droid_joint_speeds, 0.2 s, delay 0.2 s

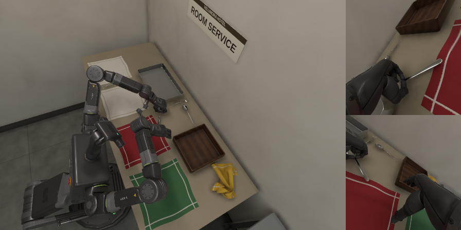R joints 148 13 -84 100 -91 96 -93, 503 36 937, 0 0 -100, 100 0 0, 96, tips 15 -12 123, 21 106 124, 4 106 125, -13 107 122, -28 104 102. L joints 0 137 20 108 124 -32 8, 586 265 827, 1 0 -100, -91 41 -1, 0, tips 17 -37 106, 19 -52 107, 7 -45 65, -10 -41 58, -22 -41 52. Torso joints 58. Base. Camera 354 -429 1875, 24 51 -82, 94 -32 8

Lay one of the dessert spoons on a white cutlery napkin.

[0.01, 0.00, 0.01, 0.00, 0.01, 0.01, -0.01, 0.00, 0.000, 0.000, 0.000, 0.000, 0.000, 0.000, 0.000, 0.000, 0.000, 0.000, 0.000, 0.000, 0.000, 0.000, 0.000, 0.60, -0.28, -0.25, 0.45, -0.20, -0.22, 0.19, 1.00, 0.000, 0.000, 0.000, 0.000, 0.000, 0.000, 0.000, 0.000, 0.000, 0.000, 0.000, 0.000, 0.000, 0.000, 0.000, -0.004, 0.000, 0.000, 0.00]
